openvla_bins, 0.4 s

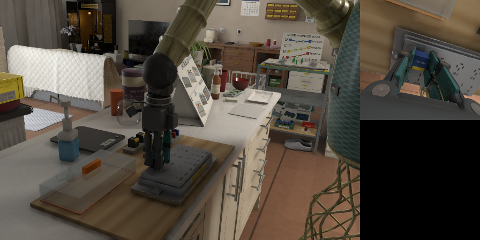R -60 101 876, -5 94 33, 42 -28 86, 27. Base. Camera 472, 4 -95 -32

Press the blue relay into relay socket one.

128 135 130 128 128 128 0 128 128 128
